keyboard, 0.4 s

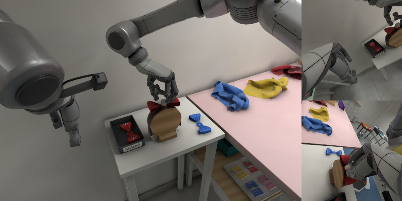R 14 344 524, -1 100 0, 95 1 -31, 24, tips 15 30 134, 26 70 135, 7 70 136, -11 43 72. L -191 284 306, 0 100 0, 41 0 -91, 19, tips 16 -26 122, 17 -75 123, 7 -47 80, -11 -43 71. Base. Camera 520, -4 56 83, 100 7 0

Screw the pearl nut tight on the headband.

R> d1 w1 q48 L> x1
